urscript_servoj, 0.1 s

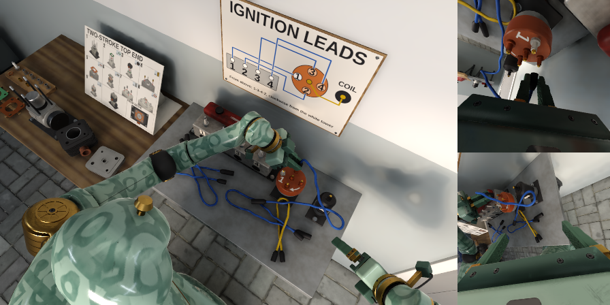R joints 6 70 23 125 -112 94 12, 434 -338 210, 42 48 -77, -4 -84 -55, 110. L joints 71 0 -45 69 -146 85 134, 623 -100 159, 26 -66 -70, 93 37 0, 16. Torso joints 270. Base. Camera 160 -168 948, 41 29 -86, 56 -83 -1
servoj([0.1064, 1.2145, 0.3952, 2.1888, -1.9627, 1.6387, 0.2157]) # right
rq_move(0) # right
servoj([1.2339, 0.0002, -0.7856, 1.2101, -2.5453, 1.4774, 2.3400]) # left
rq_move(219) # left
set_torso([0.270])
set_base([0.000, 0.000, 0.0000])

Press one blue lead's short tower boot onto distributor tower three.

servoj([0.1070, 1.2151, 0.3943, 2.1888, -1.9629, 1.6383, 0.2161]) # right
servoj([1.2330, -0.0003, -0.7842, 1.2060, -2.5432, 1.4747, 2.3367]) # left
rq_move(254) # left
set_base([0.000, 0.000, 0.0005])
